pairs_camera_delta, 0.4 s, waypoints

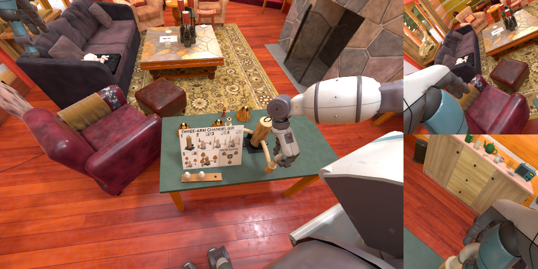R 359 103 738, 2 56 83, 27 79 -55, 21, tips 18 36 153, 34 78 154, 9 79 154. L -411 -240 393, 0 59 81, 41 74 -53, 119, tips 22 14 152, 30 -130 154, 6 -130 154. Base. Camera 1511, 0 -59 -81

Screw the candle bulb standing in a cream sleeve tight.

R: position x=+1 y=+0 z=+2 rotation rx=+0.0 ry=+20.7 rz=+31.1 grip=+4 thumb thumb_x=+2 thumb_y=-2 thumb_z=+0 index index_x=+0 index_y=+3 index_z=+0 middle middle_x=+0 middle_y=+0 middle_z=-1 | L: position x=+0 y=+0 z=+0 | base forward=+0 left=+0 turn_left=+0.0
